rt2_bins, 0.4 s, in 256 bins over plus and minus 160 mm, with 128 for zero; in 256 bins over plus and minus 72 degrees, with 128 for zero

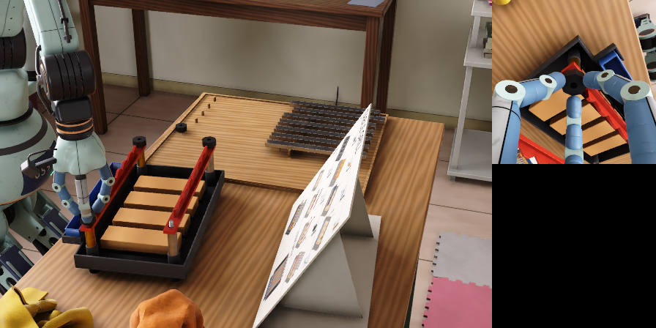R 390 -352 914, 0 0 -100, -52 85 0, 23, tips 0 -19 147, 17 10 147, -17 10 147. Base. Camera 1010 -1247 1585, -30 82 -48, 94 33 -1

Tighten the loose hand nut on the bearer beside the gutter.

0 128 128 127 128 129 57 253 128 131 126 123 126 125 132 126 125 128 128 128
